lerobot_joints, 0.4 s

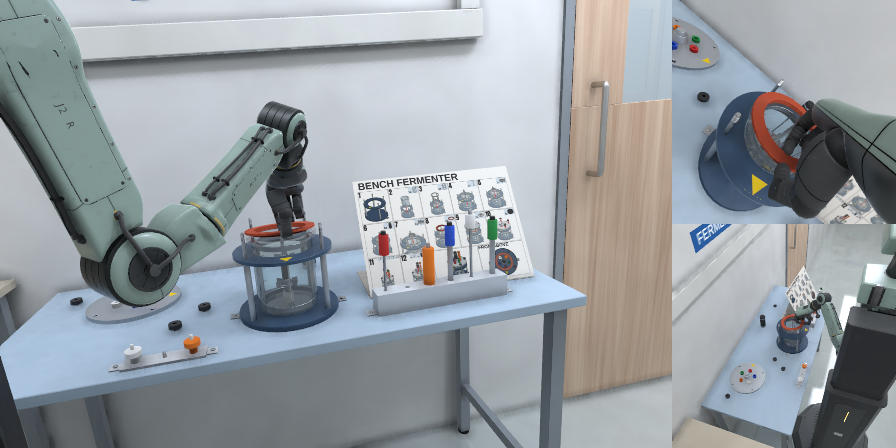R joints -40 7 117 25 -97 -42, 374 369 194, 5 -3 -100, 0 100 -3, 6, tips 23 37 128, 25 70 130, 8 54 75, -13 51 67. Torso joints 713. Base. Camera 321 -535 439, 17 95 -24, 98 -20 -8
{"j1.pos": -40.0, "j2.pos": 7.3, "j3.pos": 116.7, "j4.pos": 24.8, "j5.pos": -97.0, "j6.pos": -42.3, "grip.pos": 5, "thumb_x.pos": 22.8, "thumb_y.pos": 37.4, "thumb_z.pos": 128.3, "index_x.pos": 25.2, "index_y.pos": 69.9, "index_z.pos": 129.6, "middle_x.pos": 8.4, "middle_y.pos": 54.2, "middle_z.pos": 75.3, "ring_x.pos": -13.4, "ring_y.pos": 51.3, "ring_z.pos": 67.3, "t1.pos": 712.8, "forward.pos": 0.0, "left.pos": 0.0, "turn_left.pos": 0.0}

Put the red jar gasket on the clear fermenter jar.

{"j1.pos": -39.1, "j2.pos": 5.8, "j3.pos": 116.5, "j4.pos": 26.8, "j5.pos": -94.0, "j6.pos": -43.4, "grip.pos": 0, "thumb_x.pos": 25.8, "thumb_y.pos": 47.3, "thumb_z.pos": 125.4, "index_x.pos": 26.6, "index_y.pos": 60.2, "index_z.pos": 124.2, "middle_x.pos": 8.4, "middle_y.pos": 53.4, "middle_z.pos": 75.9, "ring_x.pos": -13.3, "ring_y.pos": 50.9, "ring_z.pos": 67.5, "t1.pos": 712.8, "forward.pos": -0.1, "left.pos": 0.0, "turn_left.pos": 0.0}
